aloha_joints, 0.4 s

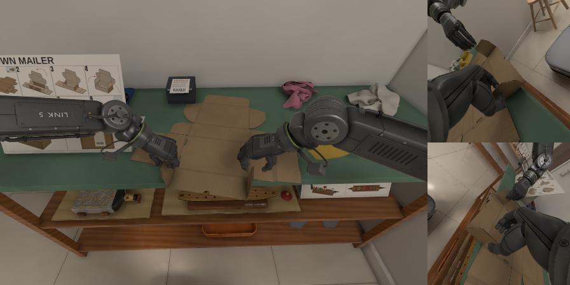R joints 74 59 -72 125 87 -60 -17, 432 -118 93, 14 -3 -99, 20 98 0, 32, tips 13 17 104, 17 62 105, 3 62 105, -11 63 102, -23 65 92. L joints 111 43 -129 103 -42 38 104, 481 117 42, 13 -3 -99, 18 98 0, 0, tips 15 -29 91, 17 -42 91, 5 -38 52, -9 -36 47, -18 -35 43. Torso joints 597. Base. Head -2 45. Camera 134 -2 489, 70 -2 -71, -3 -100 0
[1.934, 0.754, -2.251, 1.793, -0.728, 0.669, 1.812, 0.00, 0.015, -0.029, 0.091, 0.017, -0.042, 0.091, 0.005, -0.038, 0.052, -0.009, -0.036, 0.047, -0.018, -0.035, 0.043, 1.284, 1.026, -1.258, 2.183, 1.524, -1.053, -0.299, 0.40, 0.013, 0.017, 0.104, 0.017, 0.062, 0.105, 0.003, 0.062, 0.105, -0.011, 0.063, 0.102, -0.023, 0.065, 0.092, 0.597, 0.000, 0.000, 0.000, -0.029, 0.790]

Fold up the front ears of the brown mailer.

[1.934, 0.754, -2.252, 1.794, -0.729, 0.667, 1.813, 0.00, 0.015, -0.038, 0.087, 0.018, -0.035, 0.086, 0.005, -0.038, 0.052, -0.009, -0.036, 0.046, -0.018, -0.036, 0.043, 1.215, 1.021, -1.292, 2.181, 1.449, -0.993, -0.307, 0.41, 0.013, 0.016, 0.104, 0.017, 0.062, 0.105, 0.003, 0.063, 0.105, -0.011, 0.063, 0.102, -0.023, 0.065, 0.092, 0.597, 0.000, 0.000, 0.000, -0.028, 0.790]
